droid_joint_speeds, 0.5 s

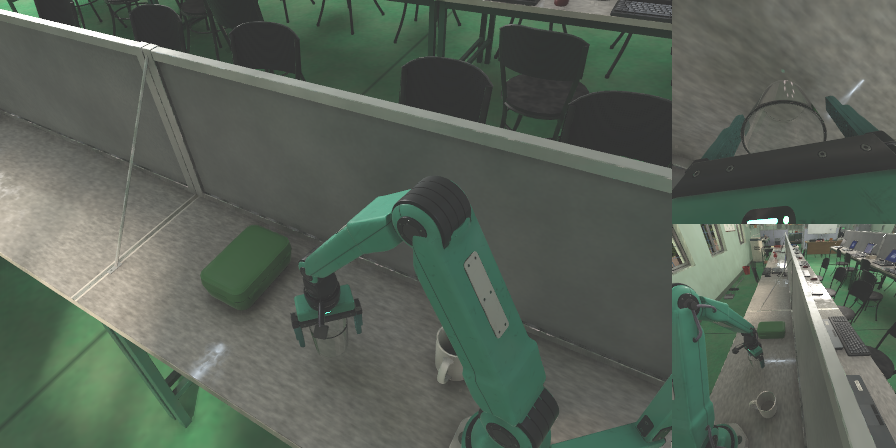R joints -36 24 119 38 36, 319 230 49, 0 0 -100, 0 100 0, 110. Camera -275 258 929, 72 -9 -69, -21 -97 -9

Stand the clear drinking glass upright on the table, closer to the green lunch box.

[0.00, 0.00, 0.00, 0.00, 0.00, 0.39]
